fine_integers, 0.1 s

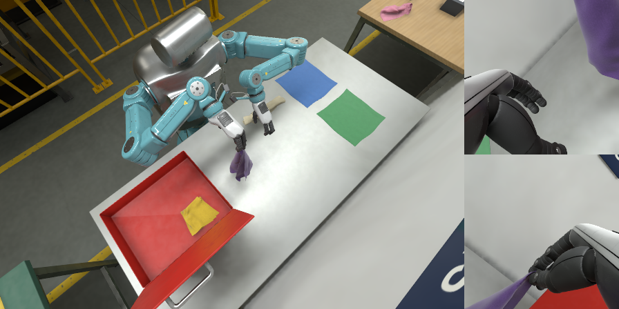R 561 -71 382, 37 0 -93, 93 1 37, 0, tips 16 46 124, 22 55 127, 4 45 125. L 482 110 203, 0 -1 -100, -100 3 0, 60, tips 15 -9 124, 21 -84 125, 4 -84 126. Base. Camera 800 -259 1039, -33 21 -92, 62 78 -4
56074,-7067,38247,20015,20234,3901,0,1568,4570,12399,2158,5452,12674,358,4506,12460,48203,11046,20337,21869,-22505,103,5982,1500,-929,12443,2106,-8391,12549,391,-8430,12566,0,0,0

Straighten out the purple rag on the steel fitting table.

56075,-7066,38253,20016,20227,3904,27,1857,7356,10960,1905,3100,11590,513,3726,11948,48206,11047,20337,21869,-22505,103,5993,1490,-933,12446,2105,-8410,12549,409,-8454,12504,1,4,0
